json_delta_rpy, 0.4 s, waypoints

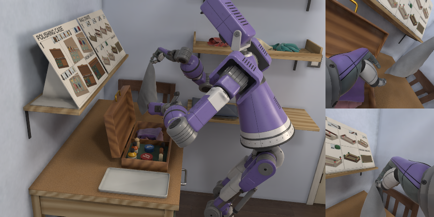R 574 -136 358, 71 6 -70, 57 -63 53, 0, tips 16 39 124, 17 53 125, 7 45 63, -10 43 56. L 468 25 156, 33 -84 -43, -93 -36 0, 23, tips 15 -20 124, 15 -74 125, 6 -43 74, -10 -40 66. Base. Camera -147 1474 826, 34 -85 -39, -92 -39 5

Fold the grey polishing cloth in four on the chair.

{"right": {"position": {"x": 0.1, "y": 0.0, "z": 1.3}, "rotation": {"roll": -0.1, "pitch": 0.0, "yaw": 0.0}, "thumb": {"thumb_x": 0.7, "thumb_y": 8.1, "thumb_z": -2.9}, "index": {"index_x": 1.9, "index_y": -8.1, "index_z": -3.0}, "middle": {"middle_x": -0.1, "middle_y": -0.8, "middle_z": 0.6}, "ring": {"ring_x": 0.0, "ring_y": -0.5, "ring_z": 0.3}}, "left": {"position": {"x": 1.1, "y": -1.7, "z": -1.1}, "rotation": {"roll": -0.6, "pitch": 0.1, "yaw": 0.7}, "thumb": {"thumb_x": -0.1, "thumb_y": -0.1, "thumb_z": 0.0}, "index": {"index_x": -0.1, "index_y": 0.2, "index_z": 0.0}, "middle": {"middle_x": 0.0, "middle_y": -0.2, "middle_z": -0.2}, "ring": {"ring_x": 0.0, "ring_y": 0.0, "ring_z": -0.4}}, "base": {"forward": 0.0, "left": -0.1, "turn_left": 0.0}}
